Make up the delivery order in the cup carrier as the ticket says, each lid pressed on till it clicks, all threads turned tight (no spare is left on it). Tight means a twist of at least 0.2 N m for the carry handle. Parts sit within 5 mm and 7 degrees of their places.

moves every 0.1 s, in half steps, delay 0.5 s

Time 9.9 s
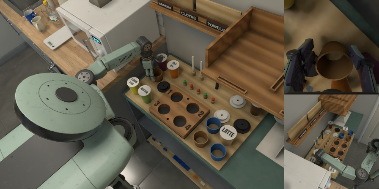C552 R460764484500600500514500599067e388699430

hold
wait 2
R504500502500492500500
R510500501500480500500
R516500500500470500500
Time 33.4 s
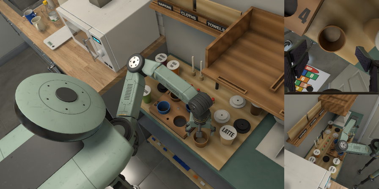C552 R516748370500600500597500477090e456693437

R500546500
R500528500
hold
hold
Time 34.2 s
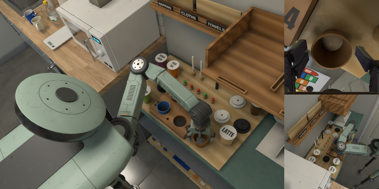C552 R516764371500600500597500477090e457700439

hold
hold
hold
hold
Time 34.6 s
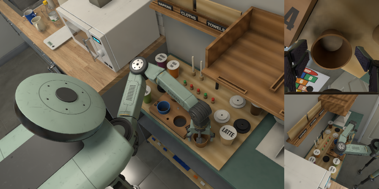C552 R516764371500600500597499477087e457701439

R500494500
R498486502
R491464511500502500500
R483442524500506500500
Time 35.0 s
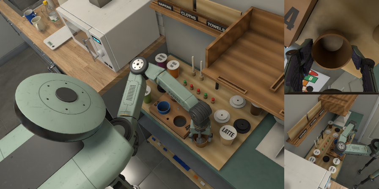C552 R516764371500600500597500477069e457701439

R468434542500510500500
R454440556500512500500
R443456569500512500500
R438474573500512500500
R436486576500512502500
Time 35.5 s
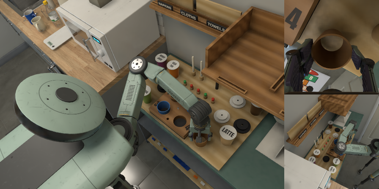C552 R516761371500600500597500477069e456699439

R440494571500512502500e396502492
R454506554500510502500e416492487
R470514534500506502500
R488520517
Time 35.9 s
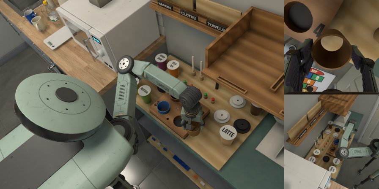C552 R507749382501600500595499470069e440698442

R497520506
hold
R500504500502500500500
hold
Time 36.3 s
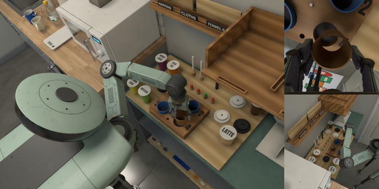C552 R496747396501600499592499462069e418701441

hold
R498516498
R496534498
R498548500
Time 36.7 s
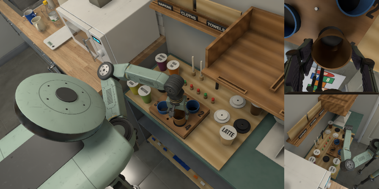C552 R494751398500600499592500461069e416703442

R500548500
R500538500
R500522500500500500521
hold
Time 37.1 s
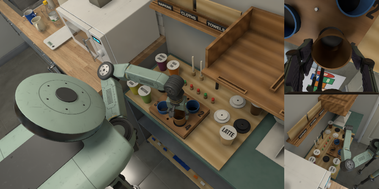C552 R494752398500600500592500461069e416703442

hold
R500500500
hold
hold
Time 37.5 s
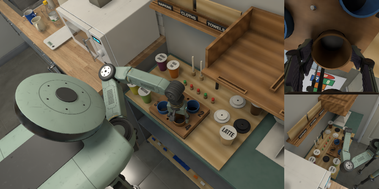C552 R494761398500600500592500461069e415708442

hold
hold
R500482500
R502464498500500500503
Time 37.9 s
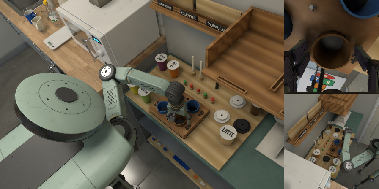C552 R494762398500600500592500461090e415708442

R517458490502502498500
R536462478504504498500
R558466463508506495500
R575468453509506495500
R583472448511508493500
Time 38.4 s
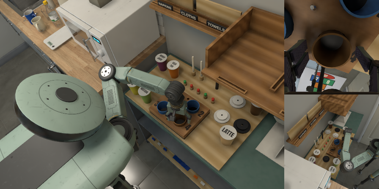C552 R494760398500600500592500461090e415708442

R586472446511508493500
R585474446509508493500
R583476448509508493500
R587480448511508493500
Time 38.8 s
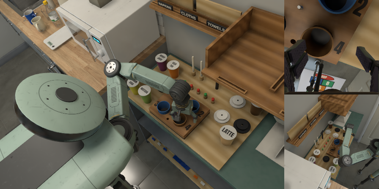C552 R502752393503600504591499458093e425701442

R587482448511508493500e606486458
R585482448511510493500e604508460
R581486451509508495500
R566496462509506495500
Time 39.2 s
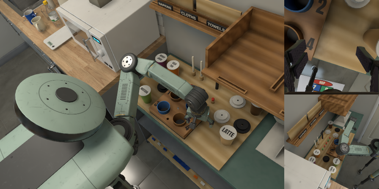C552 R520746381507599511588499453093e448692438

R546506477508504495500
R523514491
R510518501
hold
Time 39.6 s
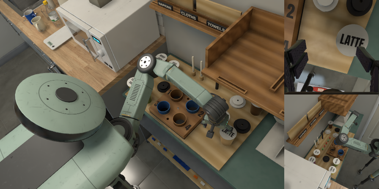C552 R537743370512598518585500448093e470689430

hold
hold
hold
R502510504
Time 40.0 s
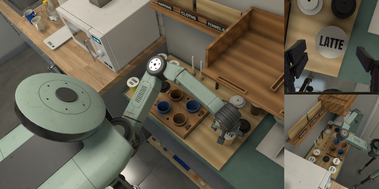C552 R546744366514597522584500446093e480688423

R503522506
R505536509
R507542511
R507538511
R505528508
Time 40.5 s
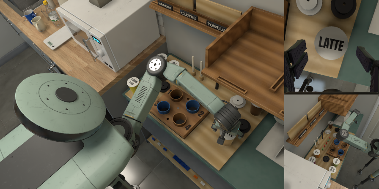C552 R546745366514597522584500446093e480689423

R502514504
R500504502
hold
R500500500500502500471
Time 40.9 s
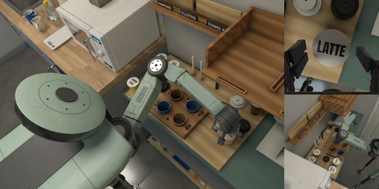C552 R547751368514597522584500446093e481692425

hold
hold
hold
hold
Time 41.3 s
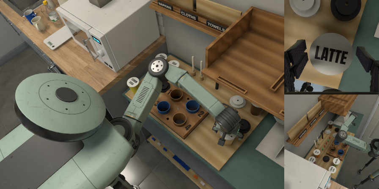C552 R547755369514597522584500446093e481693425

hold
hold
hold
hold
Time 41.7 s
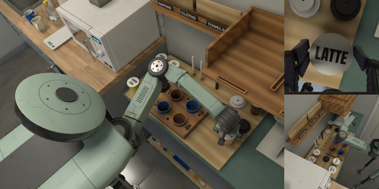C552 R547755369514597522584500445078e481693425

hold
R500494500
R498486502
R486470516500498500500
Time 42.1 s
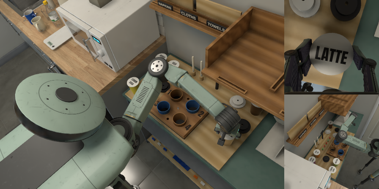C552 R547755369514597522584500445073e481693425

R469456530
R449448550502498498500
R437452563504498496500
R430454572504496496500
R430458572504496498500e401500535
R430460574e399506530
